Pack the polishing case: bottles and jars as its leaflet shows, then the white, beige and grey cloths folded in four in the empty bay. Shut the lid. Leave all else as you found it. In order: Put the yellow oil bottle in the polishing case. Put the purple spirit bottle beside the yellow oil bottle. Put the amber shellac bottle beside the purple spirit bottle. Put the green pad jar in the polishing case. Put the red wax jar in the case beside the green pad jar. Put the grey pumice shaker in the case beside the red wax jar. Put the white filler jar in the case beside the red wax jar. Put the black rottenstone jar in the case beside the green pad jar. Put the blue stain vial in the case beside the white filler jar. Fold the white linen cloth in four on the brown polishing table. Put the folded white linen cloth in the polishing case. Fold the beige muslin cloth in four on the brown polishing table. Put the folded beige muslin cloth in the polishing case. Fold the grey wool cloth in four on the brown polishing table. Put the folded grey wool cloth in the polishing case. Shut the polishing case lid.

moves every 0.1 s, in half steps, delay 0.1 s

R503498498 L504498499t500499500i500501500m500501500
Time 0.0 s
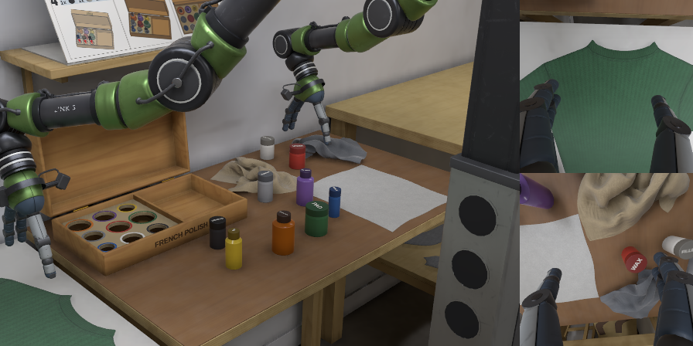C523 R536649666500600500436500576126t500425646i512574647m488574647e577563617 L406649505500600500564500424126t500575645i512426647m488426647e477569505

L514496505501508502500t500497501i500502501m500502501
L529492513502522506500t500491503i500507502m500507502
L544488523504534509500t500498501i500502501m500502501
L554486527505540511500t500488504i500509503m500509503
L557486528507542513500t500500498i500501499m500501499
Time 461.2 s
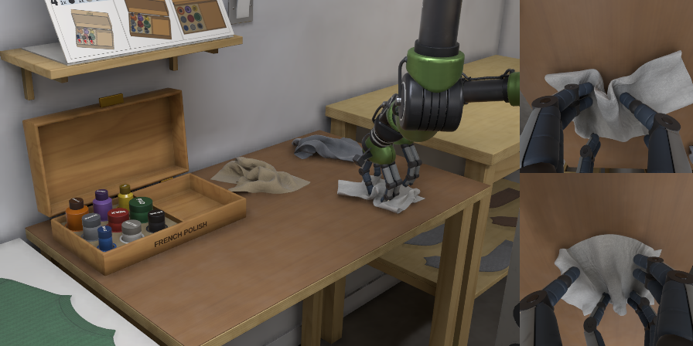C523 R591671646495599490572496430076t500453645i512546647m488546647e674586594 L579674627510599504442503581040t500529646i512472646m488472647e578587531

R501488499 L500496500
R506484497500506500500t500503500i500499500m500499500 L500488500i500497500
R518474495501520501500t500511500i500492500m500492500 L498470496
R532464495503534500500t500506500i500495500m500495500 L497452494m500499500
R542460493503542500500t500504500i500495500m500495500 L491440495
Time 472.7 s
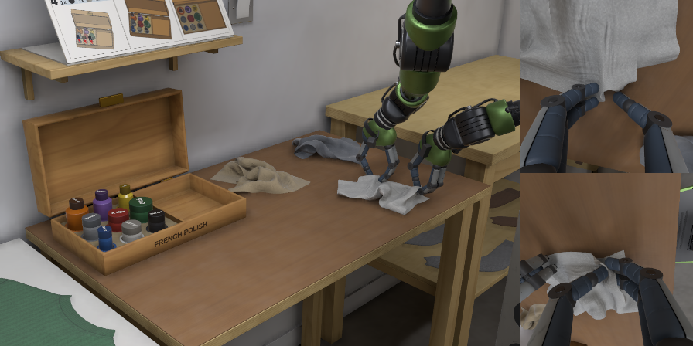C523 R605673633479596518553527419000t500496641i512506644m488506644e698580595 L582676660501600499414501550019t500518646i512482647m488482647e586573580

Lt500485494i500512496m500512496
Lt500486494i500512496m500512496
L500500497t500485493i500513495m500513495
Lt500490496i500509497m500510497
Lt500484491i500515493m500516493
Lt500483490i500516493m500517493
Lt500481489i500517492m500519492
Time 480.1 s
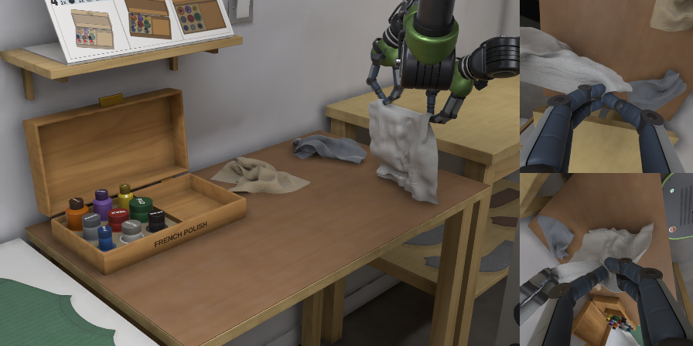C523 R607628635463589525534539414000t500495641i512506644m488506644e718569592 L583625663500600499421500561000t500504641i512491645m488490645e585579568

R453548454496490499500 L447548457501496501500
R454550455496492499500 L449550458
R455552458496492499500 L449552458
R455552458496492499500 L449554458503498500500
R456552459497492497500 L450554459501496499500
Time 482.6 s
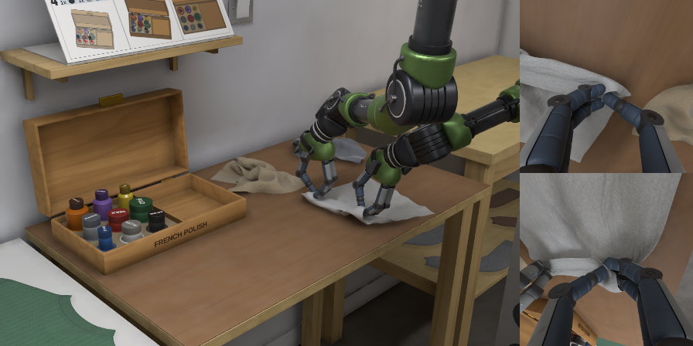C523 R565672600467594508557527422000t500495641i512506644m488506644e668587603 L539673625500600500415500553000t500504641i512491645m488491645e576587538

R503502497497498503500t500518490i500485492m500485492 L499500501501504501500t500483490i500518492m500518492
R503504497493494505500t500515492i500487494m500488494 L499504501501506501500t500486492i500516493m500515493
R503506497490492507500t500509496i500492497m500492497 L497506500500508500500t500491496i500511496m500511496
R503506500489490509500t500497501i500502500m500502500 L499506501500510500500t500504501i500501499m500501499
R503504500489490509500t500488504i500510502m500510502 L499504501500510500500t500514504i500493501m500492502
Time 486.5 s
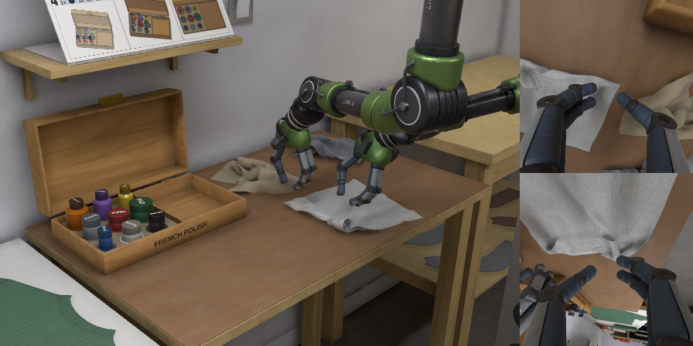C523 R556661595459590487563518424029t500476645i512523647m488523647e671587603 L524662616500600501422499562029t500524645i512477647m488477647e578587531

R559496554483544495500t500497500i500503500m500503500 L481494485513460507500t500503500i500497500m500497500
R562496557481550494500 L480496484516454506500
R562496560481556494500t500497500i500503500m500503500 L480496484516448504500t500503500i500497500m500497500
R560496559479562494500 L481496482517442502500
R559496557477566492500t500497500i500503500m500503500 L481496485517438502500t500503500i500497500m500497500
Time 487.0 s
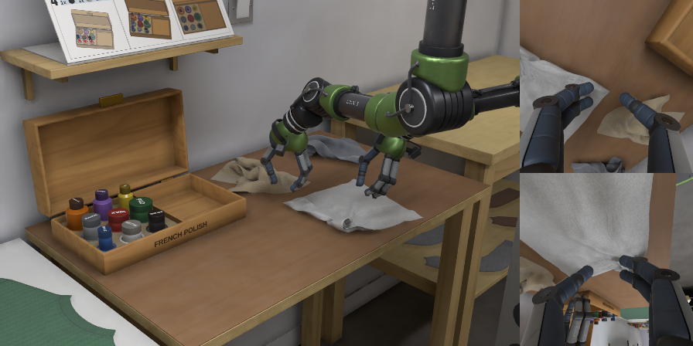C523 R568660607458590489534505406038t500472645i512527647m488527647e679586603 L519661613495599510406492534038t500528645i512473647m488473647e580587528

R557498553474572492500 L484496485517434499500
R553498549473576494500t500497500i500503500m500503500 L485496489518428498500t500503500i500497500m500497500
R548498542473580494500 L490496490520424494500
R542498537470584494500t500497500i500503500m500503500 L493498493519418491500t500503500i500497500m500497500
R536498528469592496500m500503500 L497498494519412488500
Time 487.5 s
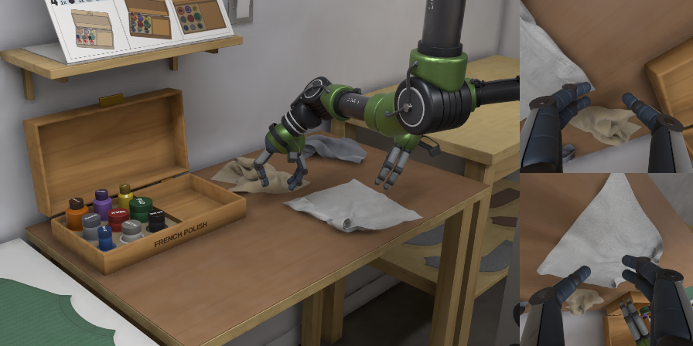C523 R579660617457590494481485403045t500468645i512530647m488530647e683585601 L516660611489598519402493483045t500532645i512470647m488470647e579587529

R531500523465598497500t500497500i500503500m500503500 L499498499519406485500t500503500i500497500m500497500
R528500520462604500500 L501500499521400481500
R525500517459610503500t500497500i500503500m500503500 L503500500520394478500t500503500i500496500m500496500
R523500516459614506500 L503500500523388475500i500497500m500497500
R520502513458616507500t500497500i500504500m500504500 L503498500523384472500t500503500i500496500m500496500
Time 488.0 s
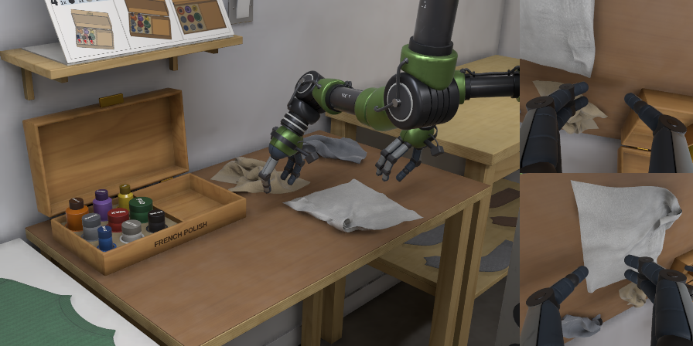C523 R585660623456590502423463449052t500465645i512534647m488534647e680586599 L516661611486596525437511423052t500535645i512466647m488466647e576587536

R517502511456616509500i500503500 L504500498522384471500i500498500
R514502508456608509500t500498500m500502500 L504500501520392472500
R509500505469576507500 L503500500513424480500
R506500503 L501498499508460488500
R503498500494514500500 L501498499
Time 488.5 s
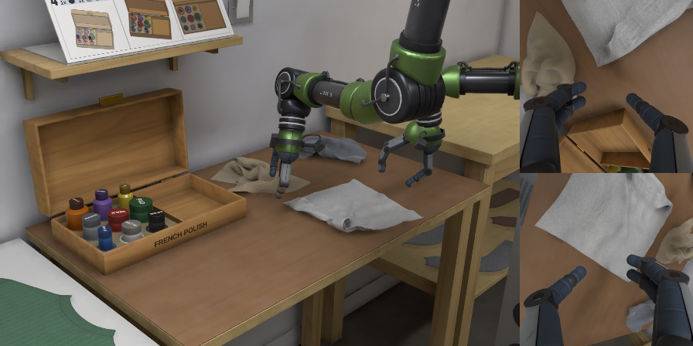C523 R588660625455589510414454523058t500462645i512537647m488537647e679586596 L516661611483595528507529405057t500538645i512464647m488463647e571586542

hold
hold
hold
R501500499487530502500t500498500i500502500m500502500 L503500500505468491500t500502500i500498500m500499500
R503502500473562505500t500497500i500503500m500503500 L504500501511436483500t500504500i500496500m500497500
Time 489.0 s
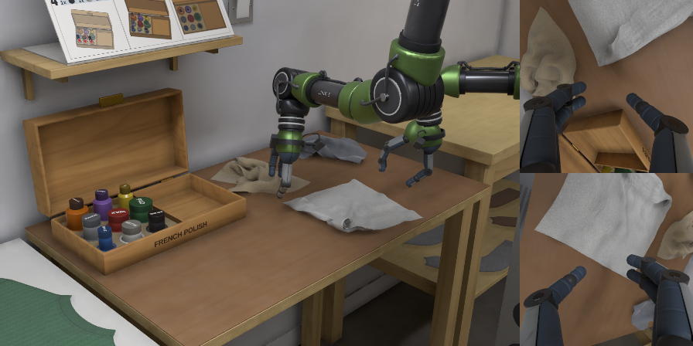C523 R588660625456589510415455528058t500462645i512537647m488537647e678586596 L516661611484595528511530405057t500538645i512464647m488463647e571586542

R503502500465582506500 L506500503515416475500t500503500
R503502497465586506500t500498500i500502500m500502500 L509500503515412473500t500502500
R503502494466584504500 L510500504513414474500t500501500
R504502493468580503500m500501500 L513500504510418474500m500499500
R504500493469576501500 L514500505509422476500
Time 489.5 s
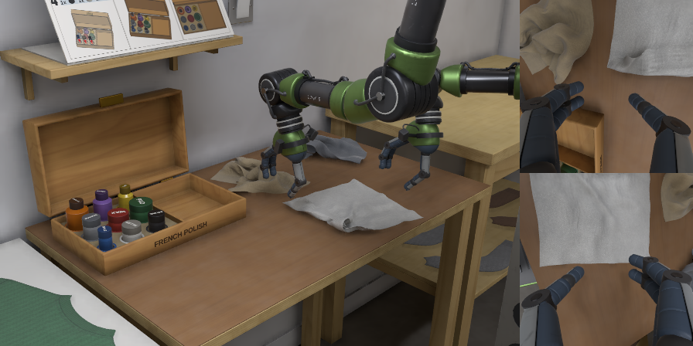C523 R589661625460590514448465578064t500459645i512540647m488540647e678586594 L517661612483595527566531431064t500541645i512460647m488460647e568586543

R504500493472570501500 L516500506508428477500
R503502491475566501500 L516500506506432479500
R503502491476560499500 L516500506505438480500
R501502490480554498500 L516498506504444481500
R501500490483548498500 L514498505504450484500
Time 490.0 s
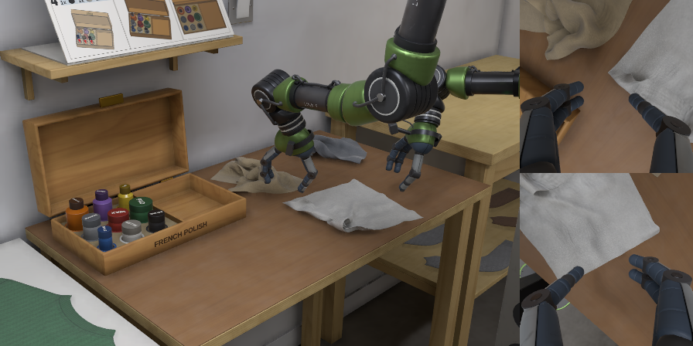C523 R589661623467593514492482598064t500459645i512540647m488540647e680585592 L520661614486596524595520475064t500541645i512460647m488460647e568586542

R501500493489532498500 L510498504502466489500
hold
R501500499497506500500 L503500500
hold
R501498499
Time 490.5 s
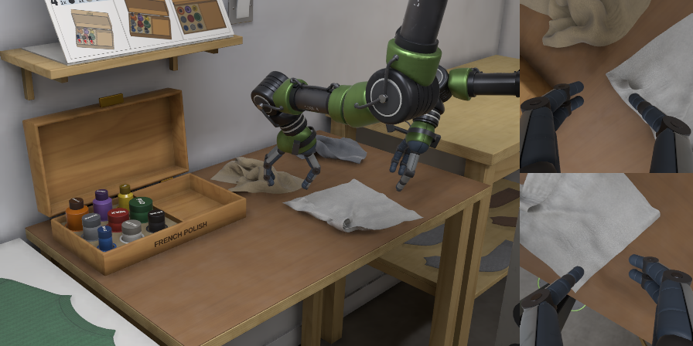C523 R589662622471595514510489599064t500459645i512540647m488540647e681585592 L522661615487597522599514493064t500541645i512460647m488460647e568586541

hold
R495500490499508499500 L507500504500494500500
R483506474494520495500 L519504512497486497500
R473510461491534492500 L529508522494478495500
R467510453490542490500 L536510526491472492500
R464510450488544489500 L538510530491470492500
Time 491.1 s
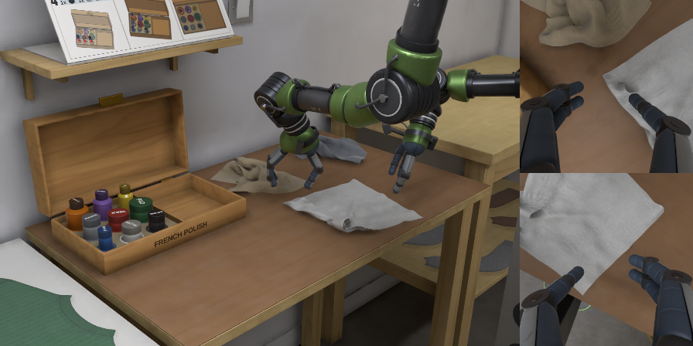C523 R587662619474596514520491598064t500459645i512540647m488540647e680585593 L524662616487597520599513499064t500541645i512460647m488460647e569586542

R464510450487544491500 L539512528491470492500
R464512450487544491500 L539512528491470492500m500501500
R464512450487544491500 L538512527491470492500
R464512450487546491500 L538510527493470490500
R466510449487546491500 L536510528493470490500
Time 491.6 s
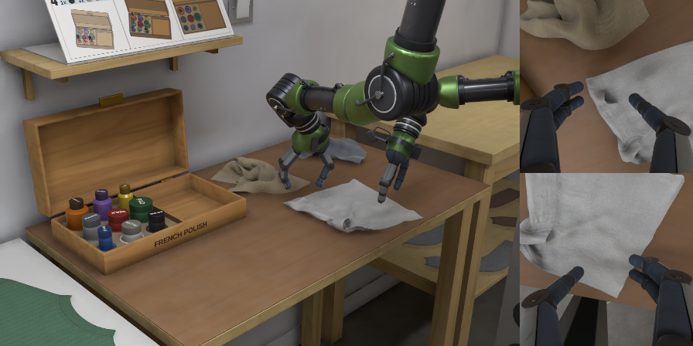C523 R580665609486598512549496587064t500459645i512540647m488540647e677586598 L532665622490599510598508520064t500541645i512460647m488460647e568586545

R466510449487546491500t500501500i500499500m500499500 L538512527493470490500t500499500i500501500
R466510449487544491500 L539512528493470493500
R464512450487544491500 L538512527493470493500
R466514452488544489500 L536514528493470493500
R469522457491538492500 L532522524494474492500
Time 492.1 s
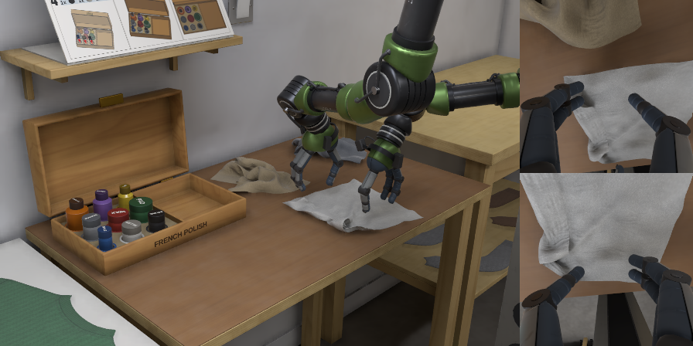C523 R572668599497600506575498566063t500460645i512539647m488539647e670587601 L540668628494600502591504541063t500541645i512461647m488461647e568585548

R479536467494526495500 L525536517
R486542479496514499500 L516542509497492497500
R495540490497506500500 L509538505
R498528496 L504528501500498500500
R503516497
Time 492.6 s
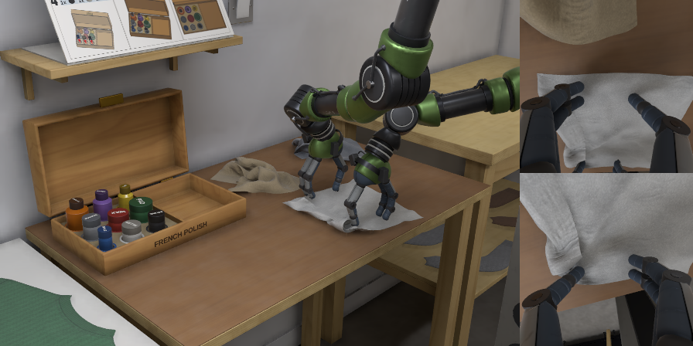C523 R567675593502600501586498552063t500460645i512539647m488539647e662587601 L544675632498600498586503551063t500540645i512461647m488461647e567584553

hold
hold
L500506497
Rt500499501 Lt500501501
Rt500503500i500497500m500498500 Lt500497500i500503500m500503500
Rt500511499i500492499m500492499 Lt500489499i500509499m500509499
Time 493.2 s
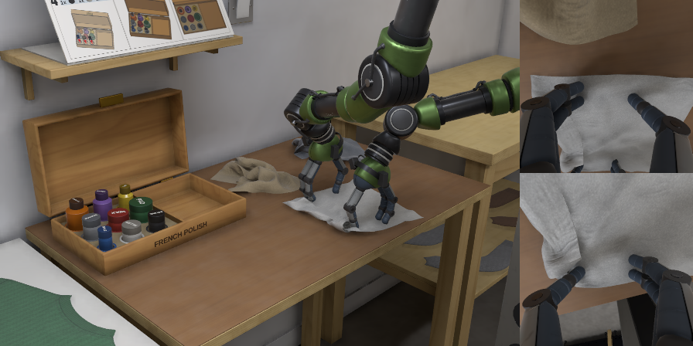C523 R567676592501600501586498551061t500461645i512539647m488539647e661587601 L545676632499600499586502552062t500540645i512461647m488461647e566583554

Rt500517497i500487498m500486498 Lt500481497i500515498m500514498
Rt500518497i500486498m500486498 Lt500480496i500515498m500514498
Rt500513497i500488498m500489498 Lt500485497i500512498m500511498
Rt500506500i500493500m500493500 Lt500493500i500507500m500507500
Rt500501501 Lt500499502
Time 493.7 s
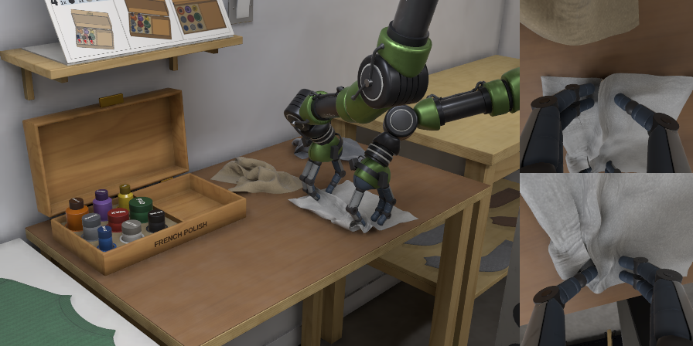C523 R568677593502600501586498551027t500480642i512524644m488524644e661587601 L544677632498600499585502552025t500519642i512477644m488477644e566583554

Rt500498502i500499501m500499501 Lt500502502m500501501
Rm500500501 Li500501501
Rt500498501i500500501m500501501 L503502497t500503501i500499501m500499501
Rt500494501i500504501m500504501 Lt500508502i500495501m500496501
Rt500489502i500508501m500508501 Lt500512502i500491501m500492501
Rt500489502i500509501m500509501 Lt500513502i500490501m500491501
Rt500489502i500508501m500508501 Lt500513502i500491501m500491501
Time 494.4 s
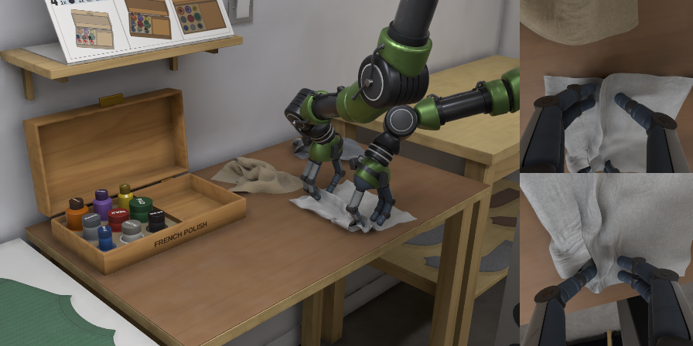C523 R567676593502600501586498551031t500477644i512524646m488524645e661587601 L544676632498600499585502552029t500522644i512476645m488476646e566583554

Rt500490502i500506501m500506501 Lt500512502i500494501m500493501
Rt500491501m500505501 Lt500511502i500495501m500495501
Rt500492501 Lt500510502i500497501
Rt500501500i500498500m500499500 Lt500499501i500502500m500502500
Rt500512498i500492499m500492499 Lt500488498i500510498m500510498
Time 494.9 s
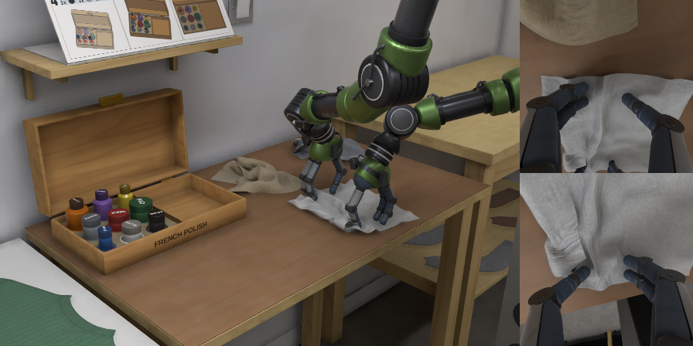C523 R567676592501600501586498551048t500467645i512532647m488532646e662587601 L544676632498600499585502552048t500531645i512467647m488467647e566583554

Rt500521494i500484496m500484496 Lt500479494i500517496m500517496
Rt500526491i500481495m500480495 Lt500476492i500518495m500518495
Rt500516495i500486497m500487497 Lt500486496i500511498m500511498
Rt500504501i500495500m500495500 Lt500497501i500504501m500504501
R501498499t500496504i500500502m500500502 Lt500504504i500500502m500500502
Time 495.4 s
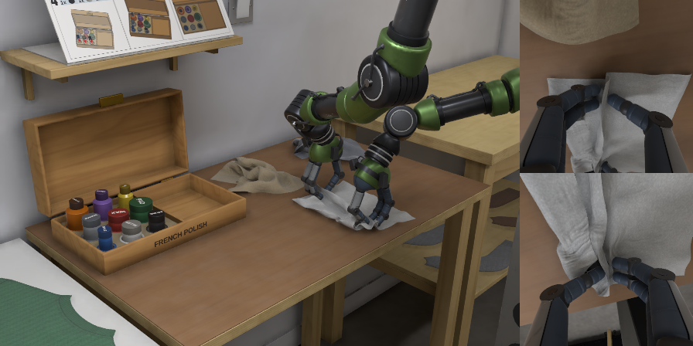C523 R568677593502600501586498552005t500492638i512514643m488514642e661587601 L545677632498600499586502552007t500509639i512485643m488485643e566583554

Rt500494504i500502502m500502502 Lt500505504i500498502m500498502
Rt500495503i500503502m500503502 Lt500504503
Rt500492503i500506502m500506502 Lt500508502i500494502m500494502
Rt500487503i500510502m500510502 Lt500513503i500490502m500490502
Rt500487503i500510502m500510502 Lt500514503i500490502m500490502
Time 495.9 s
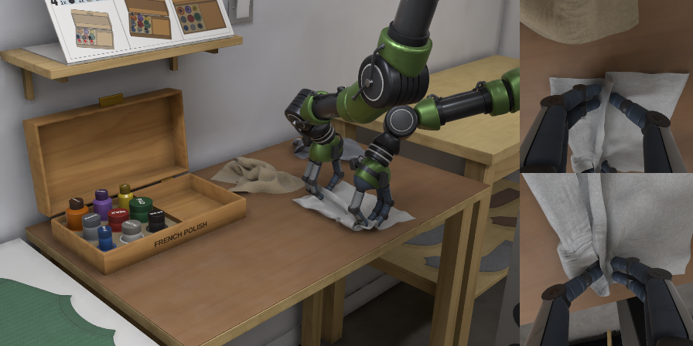C523 R568676593502600501586498552013t500486643i512516645m488516645e661587601 L545676632498600499586502552012t500513643i512484645m488484645e566583554

Rt500488502i500509501m500509501 Lt500513502i500491501m500491501
Rt500490502i500507501m500507501 Lt500512502i500493501m500493501
Rt500491501i500505500 Lt500511502i500495501
Rt500492501 Lt500510502m500496501
Rt500502500i500497500m500498500 Lt500500501i500502500m500502500
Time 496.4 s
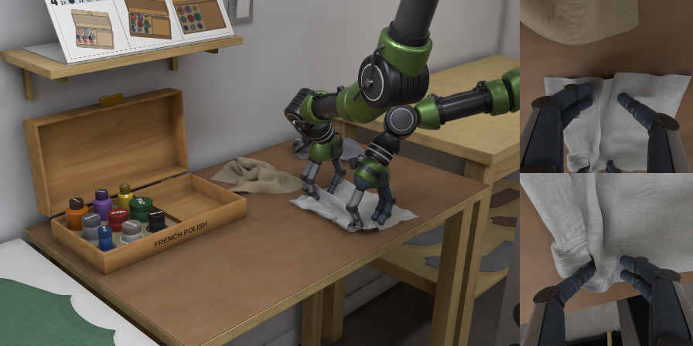C523 R567676593501600501586498552037t500474645i512528647m488527647e662587601 L544676632498600499586502552035t500525645i512473646m488473647e566583554

Rt500514497i500488498m500490498 Lt500489497i500509498m500510498
Rt500525491i500480494m500481494 Lt500479493i500516495m500517495
Rt500527488i500478492m500478493 Lt500477491i500518494m500518494
Rt500515494i500486496m500486496 Lt500487496i500511497m500511497
Rt500502502i500496501m500496501 L501498499t500499502i500503501m500503501
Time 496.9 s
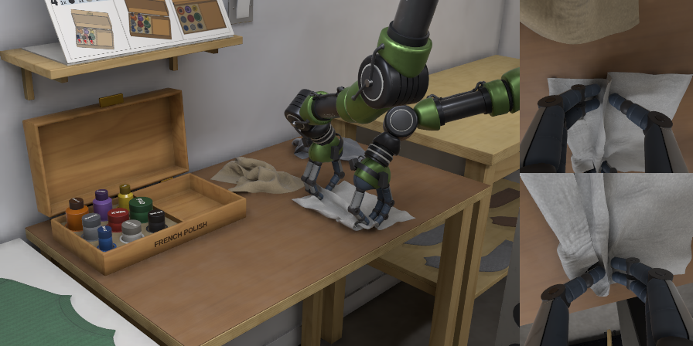C523 R568677593502600501586498552000t500494638i512511642m488511642e661587601 L545677632498600499586502552005t500508639i512486643m488487643e566583554

Rt500498504i500499502m500500502 Lt500504504i500499502m500499502
Rt500495504i500502502m500502502 Lt500506503i500497502m500497502
Rt500489504i500507502m500507502 L501498499t500510504i500493503m500493503
Rt500486504i500510502m500510502 Lt500513504i500491503m500491503
Rt500488503i500510502m500510502 Lt500512503i500491502m500491502
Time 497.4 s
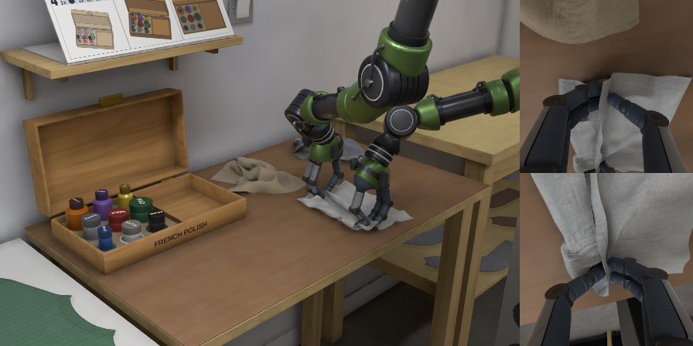C523 R568677593502600501586498552006t500490642i512512645m488512644e662587601 L545676632498600499586502552007t500511642i512487644m488487644e566583554

Rt500490503m500508502 Lt500510503i500493502m500493502
Rt500491503i500503501m500506502 Lt500509502m500494501
Rt500492502 Lt500508502i500499501
R503504500t500498501i500497500m500499500 Lt500502501i500503500m500501500
Rt500506498i500495498m500494498 Lt500494498i500506498m500507498
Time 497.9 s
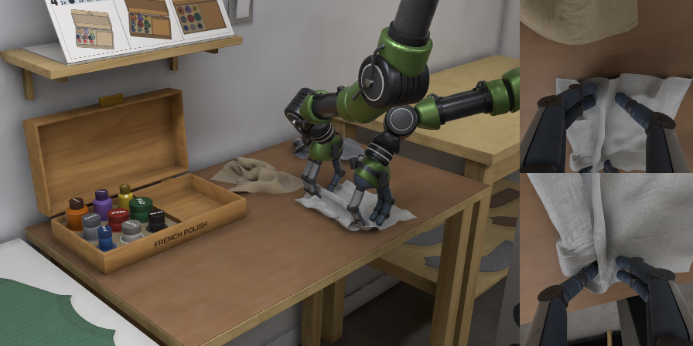C523 R567676593501600501586498552026t500479645i512521647m488522647e662587601 L544676632498600499586502552027t500522645i512478647m488477647e566583554

Rt500515494i500489496m500488496 Lt500485495i500512496m500514496
Rt500521492i500486495m500484495 Lt500478490i500516493m500518493
Rt500514494m500489496 Lt500484494i500512496m500513496
Rt500505499i500495499m500495499 Lt500495499i500505499m500505499
Rt500499502i500499501m500499501 Lt500501502i500500501m500501501
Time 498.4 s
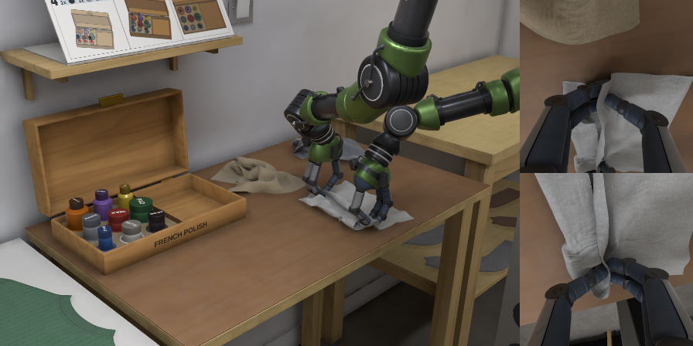C523 R568677593502600501586498552000t500494640i512510643m488510643e662587601 L544677632498600499586502552000t500506639i512491642m488491643e566583554

Rt500498502i500500501m500500501 Lt500502502i500500501
Rt500498502i500500501m500500501 Lt500503502i500499501m500499501
Rt500500501i500499500m500499500 Lt500501502i500500501m500500501
Rt500505499i500495499m500495499 Lt500495498i500504499m500504499
R501498499t500509496i500492497m500492497 L501498499t500490496i500508498m500508498
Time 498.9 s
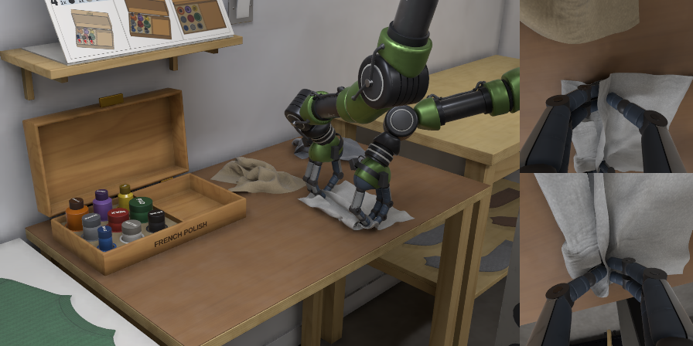C523 R568676593502600501586498552001t500492642i512510644m488510644e662587601 L545676632498600499586502552001t500509642i512491644m488491644e566583554

Rt500517491i500486494m500486494 Lt500483491i500514494m500514494
hold
Rt500515492 Lt500486492i500512495
Rt500519489i500483493m500483493 Lt500482490i500516493m500516493
Rt500520488i500483492m500483492 Lt500481489i500517492m500517492
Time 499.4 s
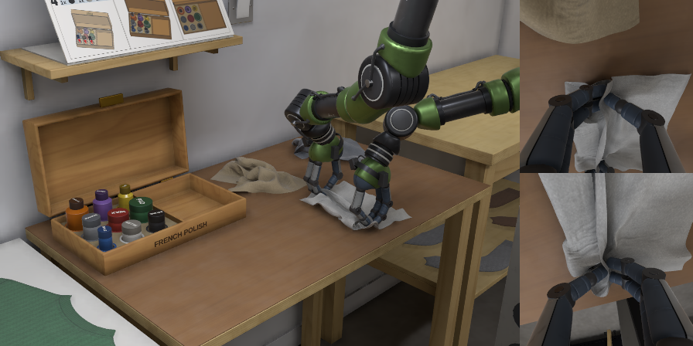C523 R568676593502600501586498552000t500494642i512509644m488509644e662587601 L545676632498600499586502552000t500505641i512493644m488493644e566584554

Rt500521488i500482492m500482492
Lt500480488
Rt500521487 Lm500517491
Ri500482491m500482491
Rt500522487
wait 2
R504480501 L503480503
R507460504499500501500 L504460504501500499500
R512438508 L507436507
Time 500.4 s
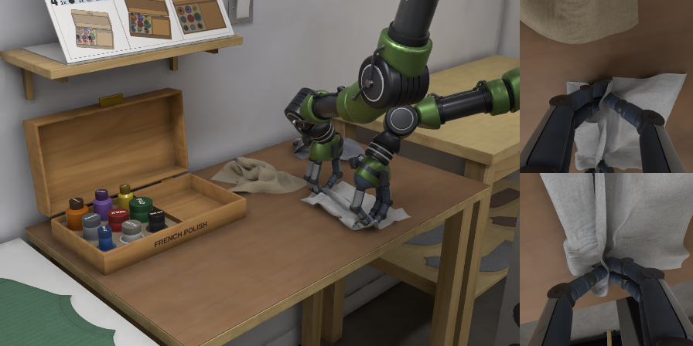C523 R568675593502600501586498552000t500493642i512508645m488508644e662587601 L545675632498600499586502552000t500505641i512493644m488494644e567584554

R515426511499500501500 L512424508503500497500
R520420516500500503500 L517420513
R529422522500498503500 L522422520501498499500
R536428528502496504500 L528430526501496499500
R542436534503494503500 L534436531499494499500
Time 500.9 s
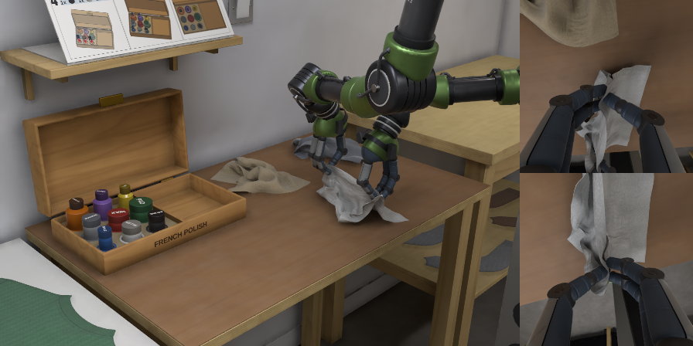C523 R572660596500600500585500552000t500493642i512508645m488508644e670587601 L548660635499600500585501552000t500505641i512493644m488494644e569585550

R548440539506492503500 L538440533499492499500
R550444541506492503500 L541442535500492500500
R550446541506492503500 L539444534500492500500
R548450539506494503500 L539448534500492500500
R542456534506494503500 L532454530
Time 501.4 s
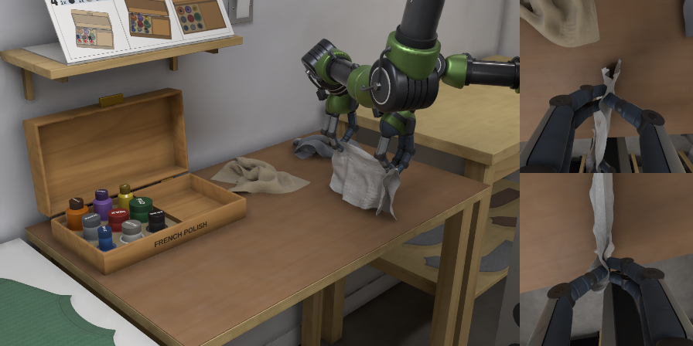C523 R581647605497600503582501557000t500494642i512508645m488508644e681585598 L555647642500600500582501557000t500505641i512493644m488494644e571585551

R534464526 L526464524501496499500
R522476515503496500500 L516476515
hold
L503496500500498500500
hold
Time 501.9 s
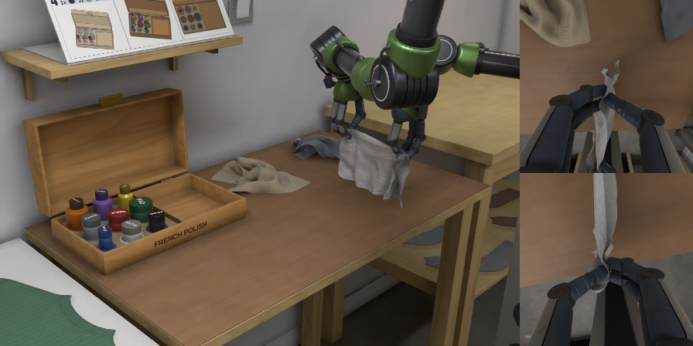C523 R587642609496600505581500559000t500494642i512508645m488508644e687584595 L560642646500600500581500559000t500505641i512493644m488494644e571584554

hold
hold
R501500499
hold
hold
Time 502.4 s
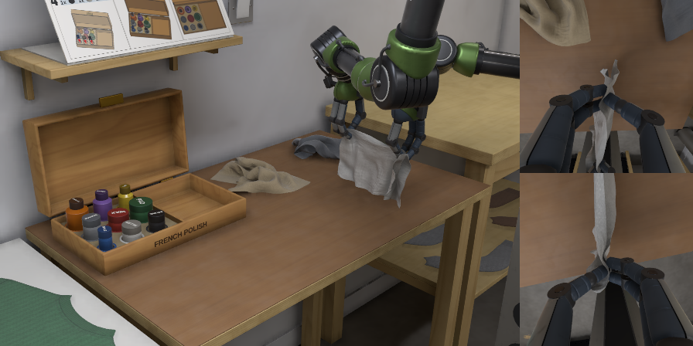C523 R587642609496600506581500559000t500494642i512508645m488508644e687584595 L560642646500600500581500559000t500505641i512493644m488494644e571584554

hold
hold
hold
hold
hold
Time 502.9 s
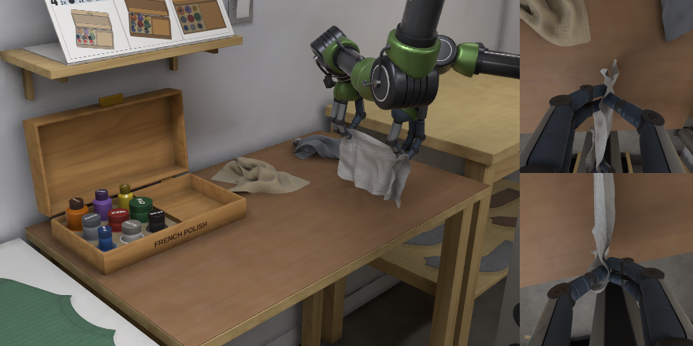C523 R587642610496600506581500559000t500494642i512508645m488508644e687584595 L560642646500600500581500559000t500505641i512493644m488494644e571584554

hold
hold
hold
hold
hold
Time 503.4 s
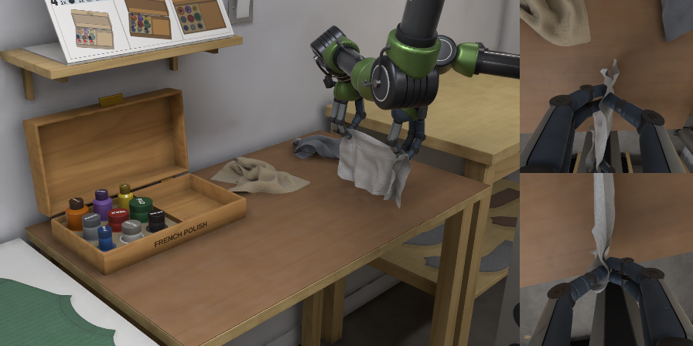C523 R587642610496600506581500559000t500494642i512508645m488508644e687584595 L560642646500600500581500559000t500505641i512493644m488494644e571584554

hold
hold
hold
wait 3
R490506490 L490504490
R480512484500498500500 L477512481500498500500
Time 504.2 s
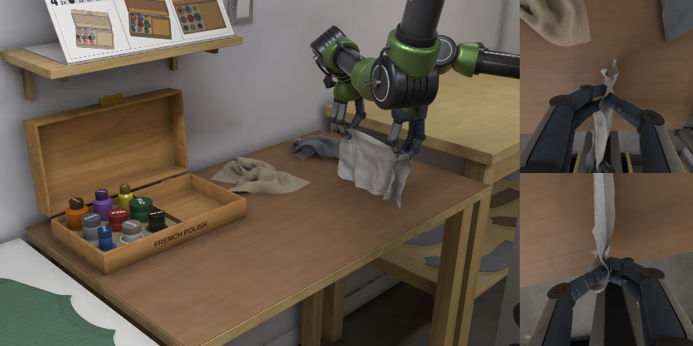C523 R587642609496600506581500559000t500494642i512508645m488508644e687584595 L560642646500600500581500559000t500505641i512493644m488494644e571584554

R468518476499496499500 L464520472500496500500
R464524472497496500500 L458524469
R466530474497496500500 L462532473501496501500
R479538481496496502500 L472538480500496503500
R500542497494496503500 L496542496499496504500
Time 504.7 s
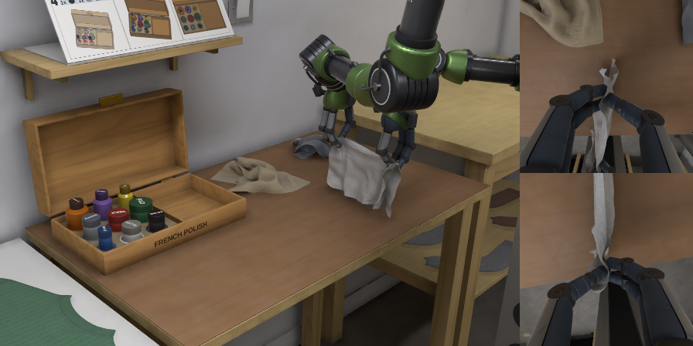C523 R580647605497600504579500561000t500494642i512508645m488508644e681585598 L552647641500600500579500561000t500505641i512493644m488494644e570585551

R522544512493498505500 L517542511495498506500
R535544524493500505500 L533542523495500506500
R541542527493500505500 L539542528496500507500
R539542528493500505500 L541540530496500507500
R539542528493500505500 L539540528497500506500
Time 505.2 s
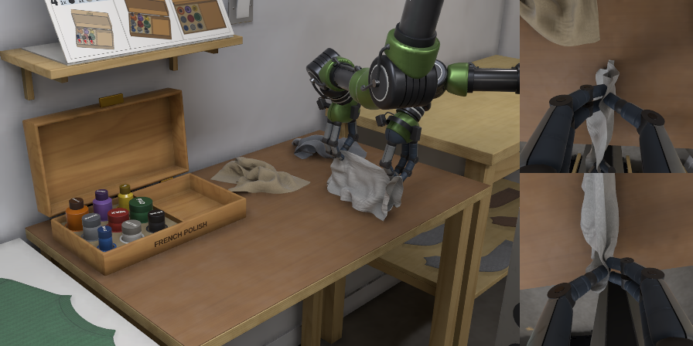C523 R584656608494600499579505562000t500494642i512508645m488508644e683585596 L556656644496600497579505562000t500505641i512493644m488494644e571584554

R539542528494500503500 L539540528497500506500
R539542528493500502500 L538542527497500506500
R541542527493500502500 L539542528496500504500
R541542527494500503500 L538542527496500504500
R538544527496500504500 L538542527496500504500
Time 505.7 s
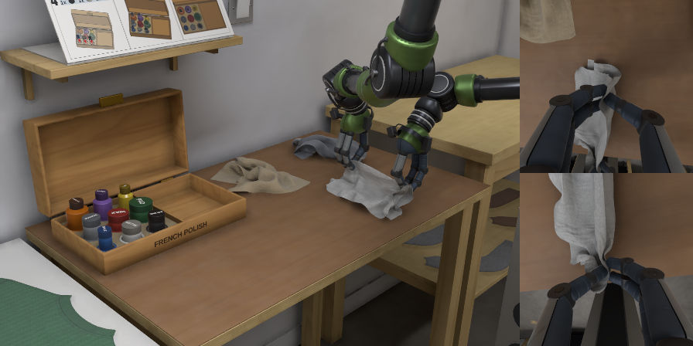C523 R592665615492599494579510561000t500494642i512508645m488508644e684584591 L564665650492599493578510561000t500505641i512493644m488494644e572582562

R535544524 L535542524
R530540520497500503500 L531536523499500504500
R525532517t500520489i500484492m500484492 L525530517t500483490i500515493m500515493
R519518512499500501500t500515492i500487494m500487494 L516518512500500503500t500488494i500511495m500511495
R513508507t500513493i500489495m500489495 L512508505t500490496i500509497m500509497
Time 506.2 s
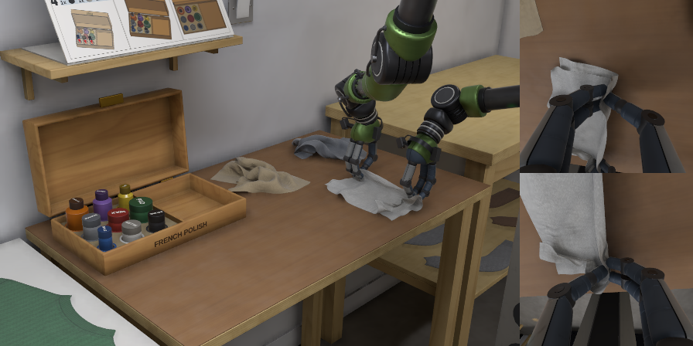C523 R599673620489599491578514561000t500494642i512508645m488508645e681584588 L571673655489599491578514561000t500505641i512493644m488494644e573577572

R509502503t500509496i500493497m500493497 L507500504t500495498i500505498m500505498
R507500501t500497501i500502500m500502500 L506498503t500504502i500497501m500497501
R506498503t500490503i500508502m500507502 L506498503t500512504i500491502m500490502
R506498503t500488503i500508502m500508502 L506498503m500491502
R504498504t500488503i500510502m500510502 L506498503t500513502i500489501m500489501
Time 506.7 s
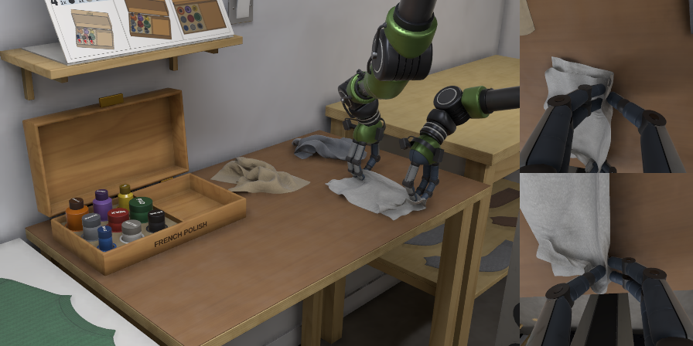C523 R601674621489599491578514561007t500488644i512512646m488512646e681584587 L572674657489599491578514561006t500512644i512488646m488488646e573576574

R504498501t500494501i500505501m500505501 L506498503t500505500i500496500m500496500
R504498501t500494500i500507500m500507500 L506498503t500507500i500493500m500493500
R506498503t500497500i500503500m500503500 L506498503t500504500i500496500m500496500
R506498503t500494500i500506500m500506500 L506498503t500507500i500493500m500493500
R506498503 L506498503
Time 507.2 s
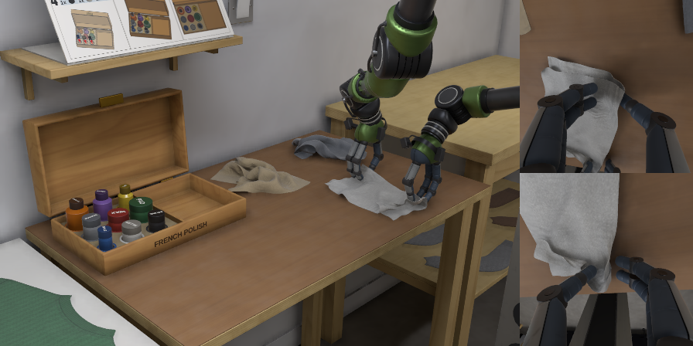C523 R602674622489599491578514561027t500477646i512521647m488521647e681584586 L573674658489599491578514561027t500523646i512479646m488479647e574576576

R506498503 L504498501t500503500
R506498503 L506496503
R510492507 L512492505
R516486512 L517484511
R519474515 L519474512
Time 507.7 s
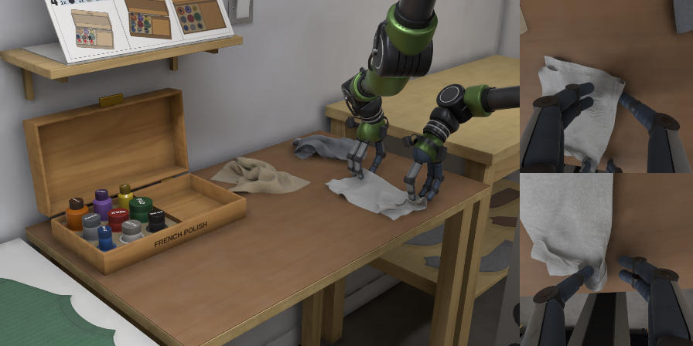C523 R603673623489599491578514561035t500473646i512525647m488525647e681584585 L575673659489599491578514561035t500527645i512475646m488474647e574575577

R517466513 L517466513
R513460509 L513460509
R509458505 L509458505
R504460501 L506460500
R503466500 L503464500
